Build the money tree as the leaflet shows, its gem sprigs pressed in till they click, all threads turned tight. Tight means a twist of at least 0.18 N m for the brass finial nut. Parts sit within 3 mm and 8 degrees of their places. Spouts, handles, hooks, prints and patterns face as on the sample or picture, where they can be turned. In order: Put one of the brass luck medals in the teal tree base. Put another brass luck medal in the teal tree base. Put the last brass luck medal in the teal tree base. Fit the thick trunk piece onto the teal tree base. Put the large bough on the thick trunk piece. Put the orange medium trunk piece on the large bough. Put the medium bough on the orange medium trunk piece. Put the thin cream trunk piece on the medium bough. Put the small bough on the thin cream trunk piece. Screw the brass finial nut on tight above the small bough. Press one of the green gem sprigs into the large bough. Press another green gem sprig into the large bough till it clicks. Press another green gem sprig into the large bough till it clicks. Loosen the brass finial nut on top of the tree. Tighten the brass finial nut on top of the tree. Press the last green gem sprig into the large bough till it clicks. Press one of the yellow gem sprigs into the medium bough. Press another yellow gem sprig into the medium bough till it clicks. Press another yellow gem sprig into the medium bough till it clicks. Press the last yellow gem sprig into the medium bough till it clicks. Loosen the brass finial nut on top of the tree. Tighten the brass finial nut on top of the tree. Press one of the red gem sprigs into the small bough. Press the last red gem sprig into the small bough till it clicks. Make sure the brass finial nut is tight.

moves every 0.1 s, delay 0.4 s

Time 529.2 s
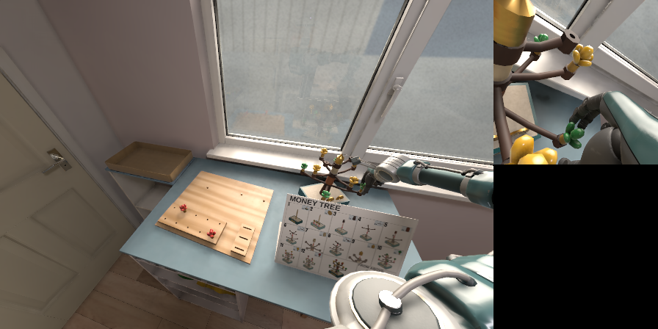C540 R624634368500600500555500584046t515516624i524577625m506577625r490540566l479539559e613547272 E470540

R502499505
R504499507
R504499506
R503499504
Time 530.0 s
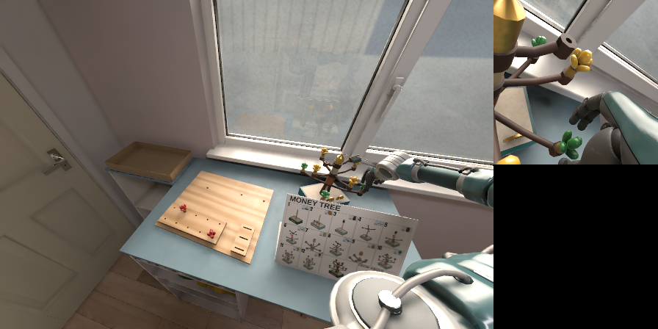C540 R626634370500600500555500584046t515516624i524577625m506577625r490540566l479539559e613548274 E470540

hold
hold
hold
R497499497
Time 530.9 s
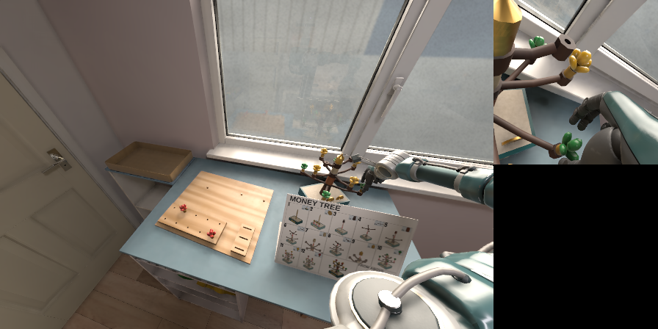C540 R626634371500600500555500584046t515516624i524577625m506577625r490540566l479539559e612549275 E470540

R498469500500496500500
R497464502500492500500
R496464504500488500500
R494468507500485500500
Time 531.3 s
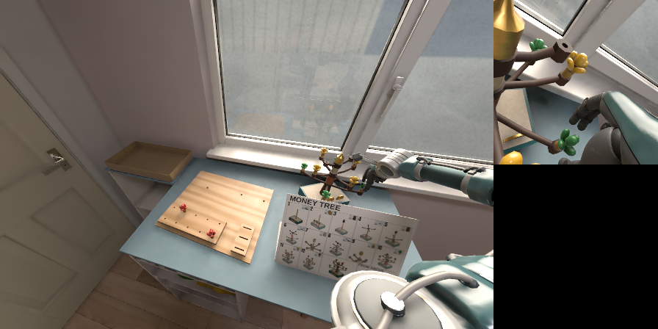C540 R625631370500600500555500584046t515516624i524577625m506577625r490540566l479539559e613548272 E470540

R492472512500484500500
R490475517500483500500
R487479521500483500500
R485482523500482500500
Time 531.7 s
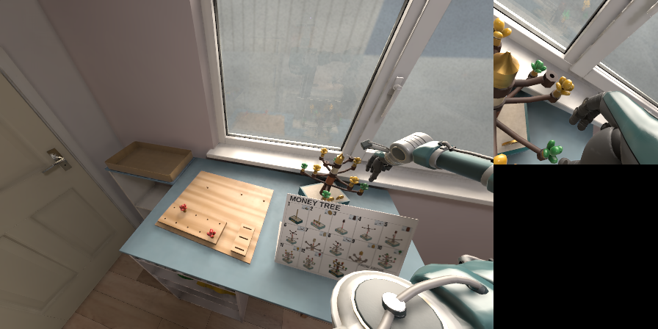C540 R624615371500600501542499591046t515516624i524577625m506577625r490540566l479539559e614545268 E470540

R483485525500482500500
R483490526500482500500
R484502526500482500500
R486514522500484500500
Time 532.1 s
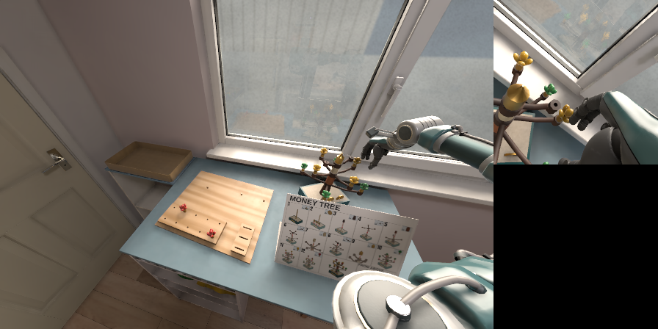C540 R620605379500600501518499598046t515516624i524577625m506577625r490540566l479539559e613548271 E470540

R491519512500490500500
R497518503500496499500
R499512499
R499507499
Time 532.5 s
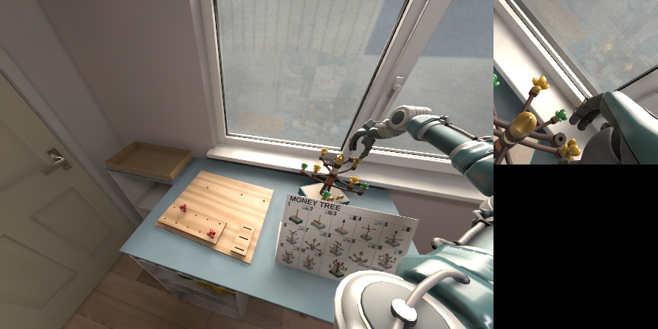C540 R614603391500600501491499600046t515516624i524577625m506577625r490540566l479539559e610554283 E470540

hold
hold
hold
hold
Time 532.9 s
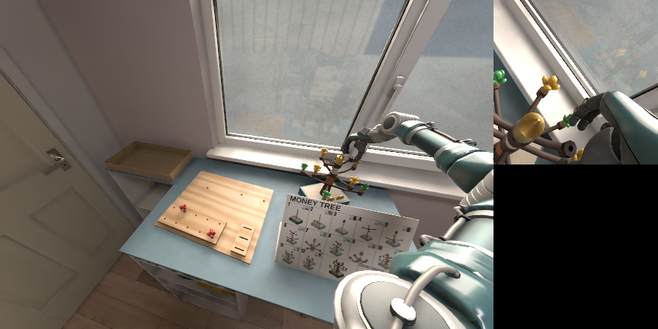C540 R612610393500600500485500599046t515516624i524577625m506577625r490540566l479539559e608556287 E470540

hold
hold
R498499499
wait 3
R499499499
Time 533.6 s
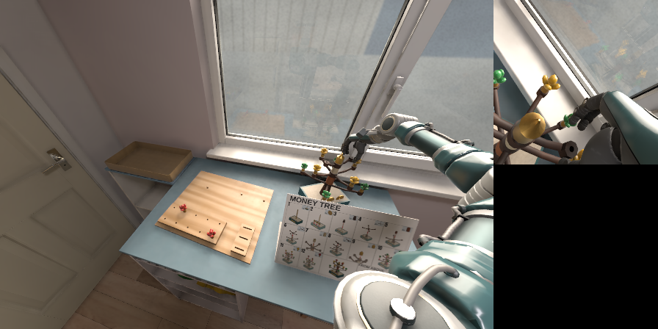C540 R612611394500600501485499599046t515516624i524577625m506577625r490540566l479539559e607556288 E470540

R499499500
hold
hold
hold
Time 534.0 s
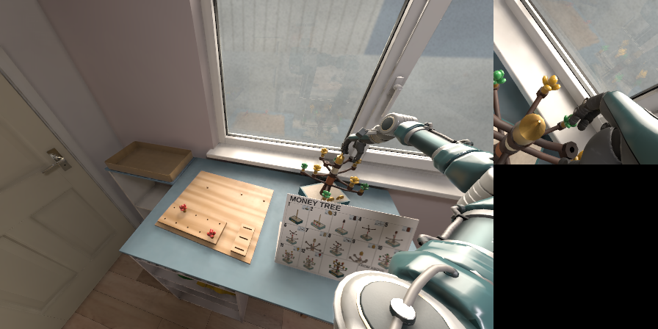C540 R612611394500600501485500599046t515516624i524577625m506577625r490540566l479539559e607556288 E470540

R499497497t500501500i500499500m500499500
R499495497
R499494496
R499493496
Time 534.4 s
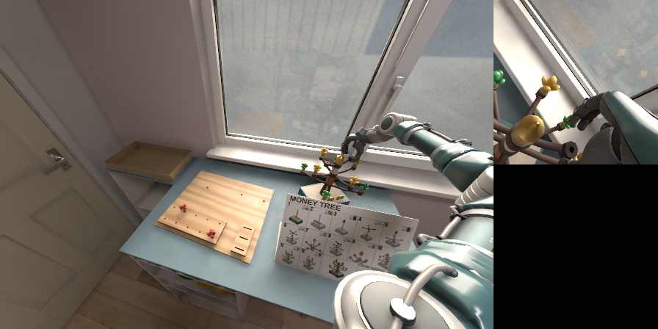C540 R612611395500600501485500599046t515516624i524577625m506577625r490540566l479539559e607557289 E470540

R500487497
R499480498500498500500
R498479498498493499500
R496481498496487498500
